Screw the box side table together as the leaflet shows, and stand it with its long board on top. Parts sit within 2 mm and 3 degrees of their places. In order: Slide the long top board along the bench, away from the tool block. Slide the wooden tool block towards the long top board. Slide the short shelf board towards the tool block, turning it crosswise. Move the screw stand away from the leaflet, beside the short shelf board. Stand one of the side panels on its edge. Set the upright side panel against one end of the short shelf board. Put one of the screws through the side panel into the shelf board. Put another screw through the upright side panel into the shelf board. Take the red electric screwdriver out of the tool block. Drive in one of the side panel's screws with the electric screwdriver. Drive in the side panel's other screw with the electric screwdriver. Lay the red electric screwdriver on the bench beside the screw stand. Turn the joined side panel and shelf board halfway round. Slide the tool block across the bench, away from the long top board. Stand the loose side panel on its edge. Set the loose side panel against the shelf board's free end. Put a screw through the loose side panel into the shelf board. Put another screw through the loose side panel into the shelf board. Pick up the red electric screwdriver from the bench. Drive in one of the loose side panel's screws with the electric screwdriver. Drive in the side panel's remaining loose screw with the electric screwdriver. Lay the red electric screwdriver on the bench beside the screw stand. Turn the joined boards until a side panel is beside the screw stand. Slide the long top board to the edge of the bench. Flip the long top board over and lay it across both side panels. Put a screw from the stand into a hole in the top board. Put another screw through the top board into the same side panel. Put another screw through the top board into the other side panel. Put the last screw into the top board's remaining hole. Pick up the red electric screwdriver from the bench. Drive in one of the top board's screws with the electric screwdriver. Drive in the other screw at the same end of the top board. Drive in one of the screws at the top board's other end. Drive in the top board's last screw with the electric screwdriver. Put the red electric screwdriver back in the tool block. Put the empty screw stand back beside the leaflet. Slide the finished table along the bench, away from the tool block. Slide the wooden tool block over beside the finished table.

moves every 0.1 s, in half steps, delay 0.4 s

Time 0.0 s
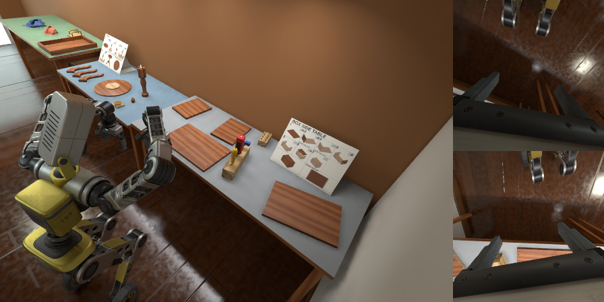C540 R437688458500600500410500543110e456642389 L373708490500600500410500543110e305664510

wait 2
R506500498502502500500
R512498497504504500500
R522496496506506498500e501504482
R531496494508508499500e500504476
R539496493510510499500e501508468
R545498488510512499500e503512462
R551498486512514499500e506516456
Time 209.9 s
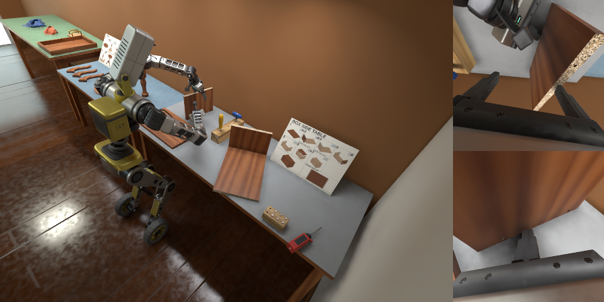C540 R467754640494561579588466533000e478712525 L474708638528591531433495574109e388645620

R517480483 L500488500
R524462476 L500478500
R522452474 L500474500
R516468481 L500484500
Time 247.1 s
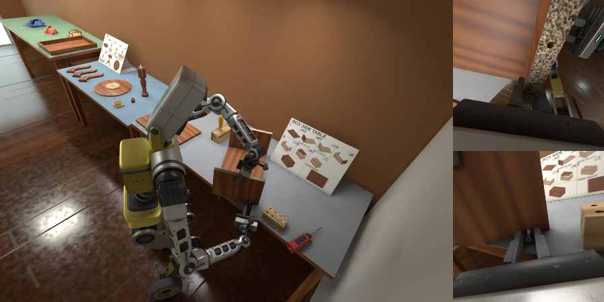C540 R553753439524500597597500476023e479733354 L534720452473596506476500403018e502638496

R491476467475524510500 L500464500
R494478479477524508500 L502458502
R497482486479522508500 L502462500
R497480488481522509510 L500462502502500500492
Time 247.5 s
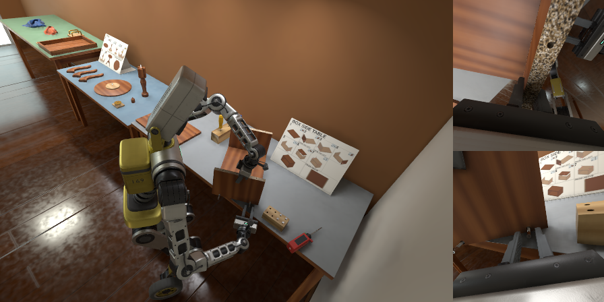C540 R552752433529506596596500471034e475728344 L534719452473596506476499403018e502637496

R499482484487520507500 L501468508502498498500
R504486474492520505500 L507474515502496494500
R507494466494522505500 L509478519502494494500
R507498464492524505500 L508476521502494494500
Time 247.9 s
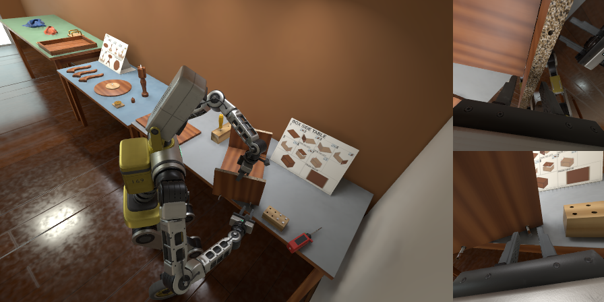C540 R551748429543525587589500455044e482713328 L534710452473596506476500403045e500633497

R502498470492520505500 L506476521502494494500
R511498461494524503511 L512482527503490488484
R528502430504536500500 L524496554508480477500e474468526
R546502405515544493519 L532516575511470469489e469466532
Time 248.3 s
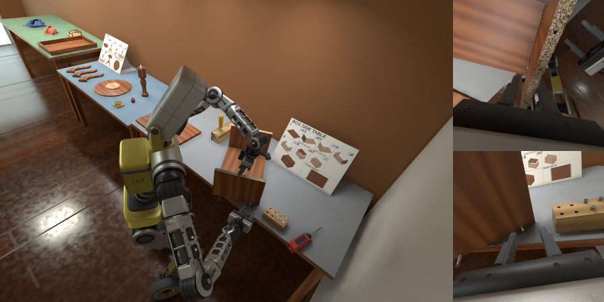C540 R551745423555532577581500442044e494695321 L535704455477597507480502402037e498629499

R560500401525540484500 L530546575509466467500e483490541
R570500407530530476505 L525574564507466468491e500522550
R575502416532522473500 L520588552504468472500e512544553
R580500424528514472500 L519590544502470474500e518558552
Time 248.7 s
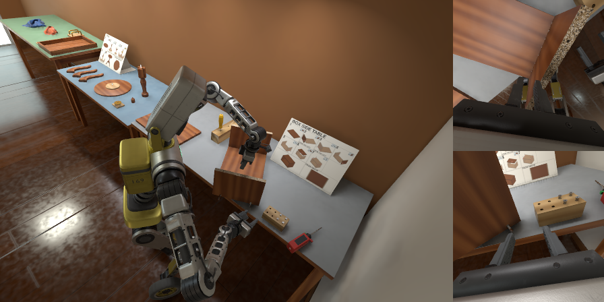C540 R556745411571533562566501425065e492690318 L539702464489599510491509401009e493623504

R586500435520504476500 L517592538500470474500e518568550
R593502447508500481500 L517594538496470474500e514576549
R599506464491498491500 L517594539494470473500e506580555
R590508477480496500500 L515580535494474475500e500580552
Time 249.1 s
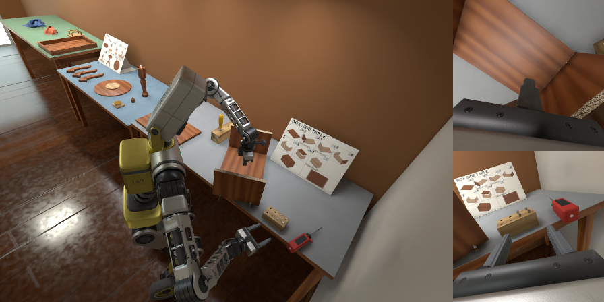C540 R571745391586507550550508414070e490696320 L544718477508599513518512402000e495631515

R553506486 L510544521495486486500
R517504493 L503512506
hold
hold
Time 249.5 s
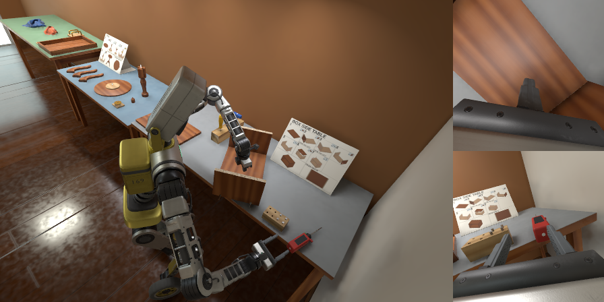C540 R591745381586497551551503414070e497701326 L548738485523596513541503409000e496648526

R527510518
R556520533500500500494
R563518537
R556512533500500500495
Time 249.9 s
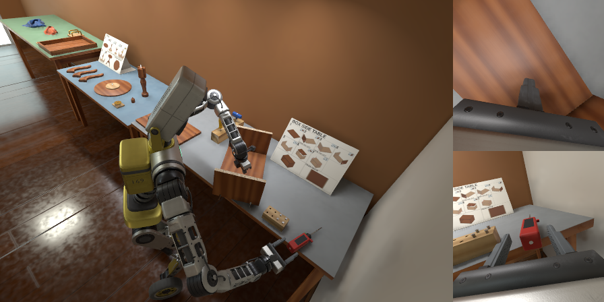C540 R595746380586500552552500414070e498701326 L548741487526596513544500410000e496650528

R546506528
R536502523
R519500512
R506500502
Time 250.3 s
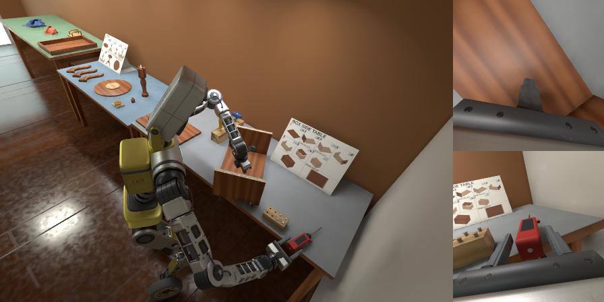C540 R606749386585500552552500415059e506707336 L549741487526596513544500410000e496650527

hold
R500500500498500500489
hold
R500500500500500500500
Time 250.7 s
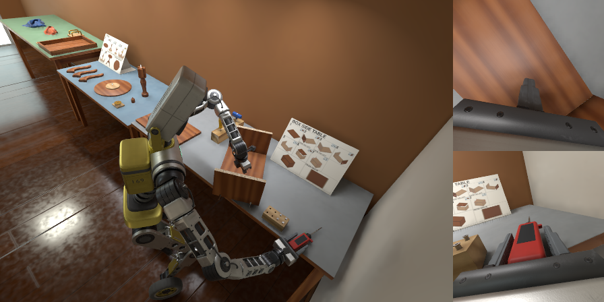C540 R612750390585500552552500415059e509709341 L548741487526596513544500410000e496650527

hold
hold
R500500500500500500460
R500500500500500500460
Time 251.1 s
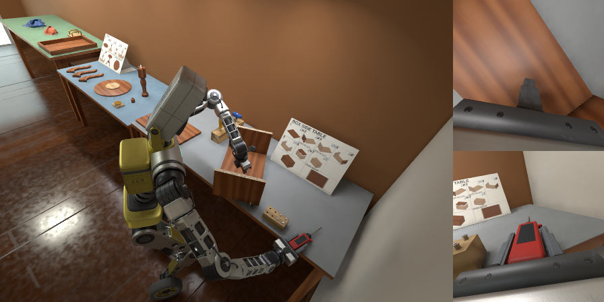C540 R612750390585500552552500415048e509708341 L548741487526596513544500410000e496650527

R500500500500500500490
R500500500500500500490
R500500500500500500490
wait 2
R494472498 L500522500
R485446493500498500500 L500540500e508536501
R463428489500490494500 L500546500e505548506
R439432487503480488500 L500538502
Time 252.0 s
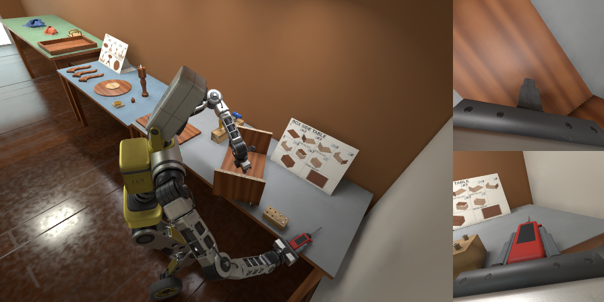C540 R612750390585500552552500415042e509708341 L548741487526596513544500410000e496650527

R421440488505472484500 L498530500
R409450489507468485500 L498520498
R400464492509466487500 L496520498
R398476496509464489500 L494526496
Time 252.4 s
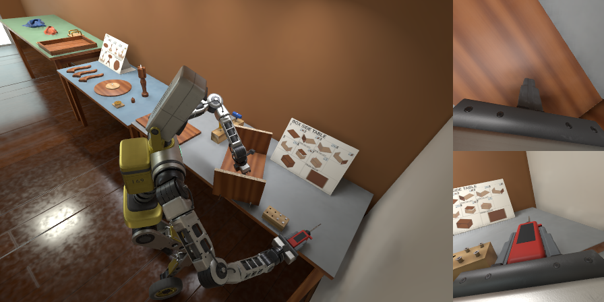C540 R604738388582497558558498418042e504700330 L549750487526596513544500410000e498658528

R396490500509464491500 L493534493
R396502502508464495500 L491540491
R397518506508466499500 L491540491498500504500
R401532508506466500500
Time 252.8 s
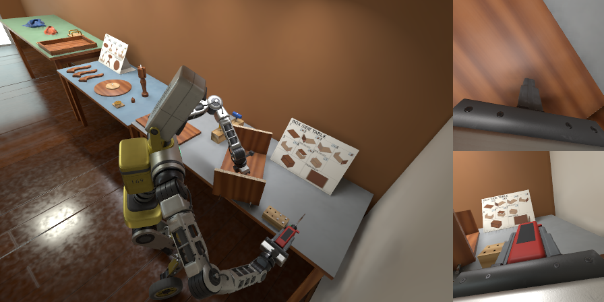C540 R584729386565487575575496434042e499690321 L549751487527595514544500410000e498659528

R407546512500468504500
R414558515493472507500
R426572520487474509500
R440580523481478510500
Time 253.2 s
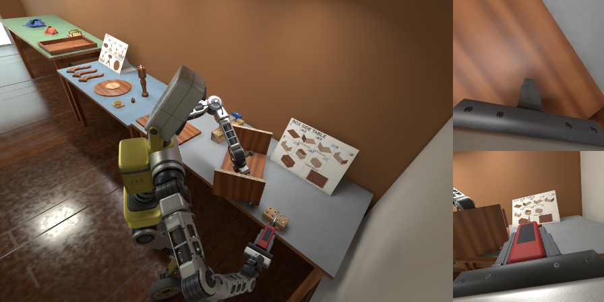C540 R561732387544481588589497454042e495687319 L549751487528595515545501410000e498659527

R462568527481484509500
R482548529484490505500
R495526518
hold
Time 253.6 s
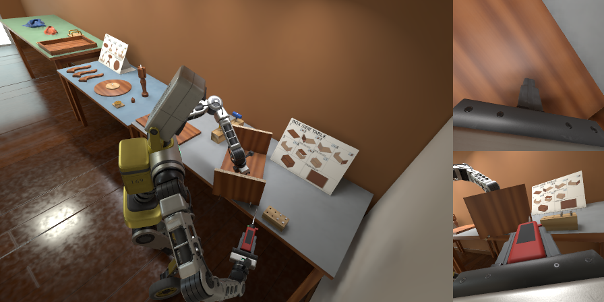C540 R545746391528492596596499472042e495691320 L549751487528595515545501410000e498659527

R502502500500500502500
hold
hold
hold
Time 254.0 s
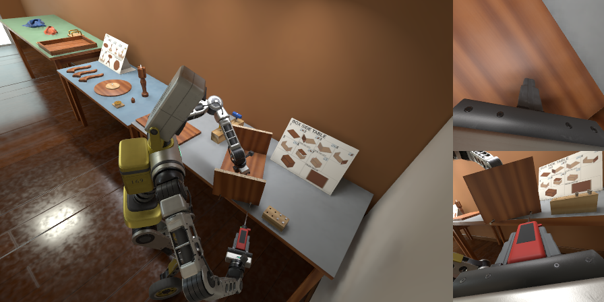C540 R542753395523499597597499477042e496693321 L549751487528595515545501410000e498659527

hold
R506500500
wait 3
R515502513500498500500
R526502524500496500500
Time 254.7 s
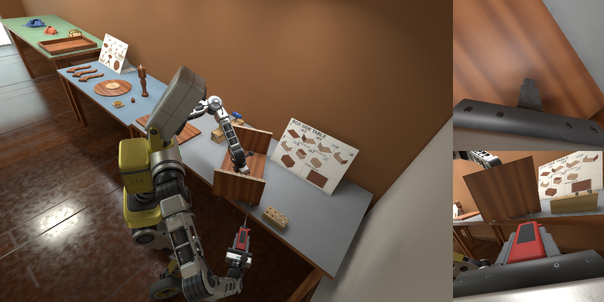C540 R542753395523500597597500477042e496693321 L549751487528595515545501410000e498659527

R522502520
hold
hold
hold
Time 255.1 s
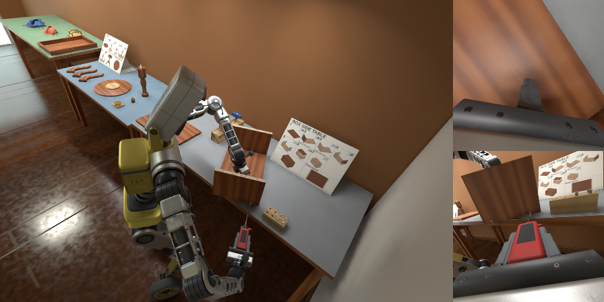C540 R545753397522500598598500478042e497695323 L549751487528595515545501410000e498659527

R503500506
R505498512
R505498514
R505500512
R505502510
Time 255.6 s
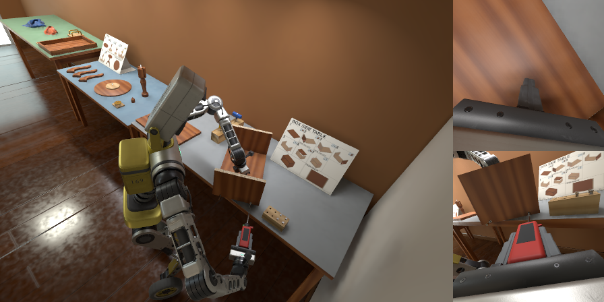C540 R546753398522500598598500478042e497695323 L549751487528595515545501410000e498659527

R505502508
R503502508
R505500512
R505500514
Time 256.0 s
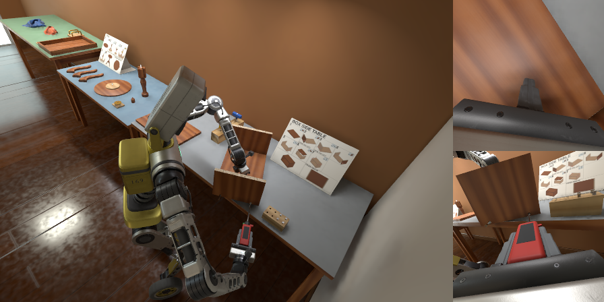C540 R546753401522500598598500478042e498696324 L549751487528595515545501410000e498659527

R505500516
hold
R503498518
hold
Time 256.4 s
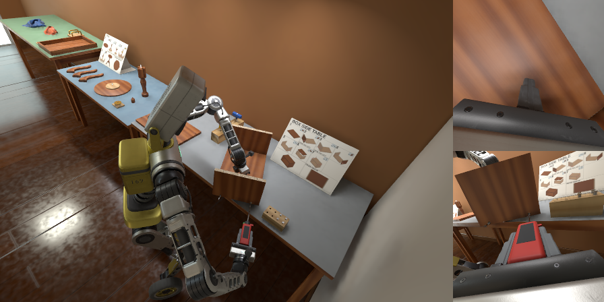C540 R546753401522500598598499478042e498696324 L549751487528595515545501410000e498659527

R507496519
R509498519
R506502521
hold
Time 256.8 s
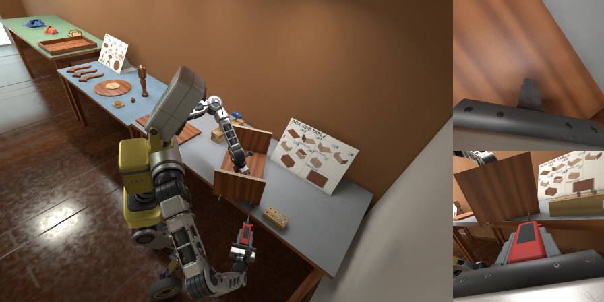C540 R546753401522501598598499478042e498696323 L549751487528595515545501411000e498659527

R500500520
R500496520
hold
R504496520
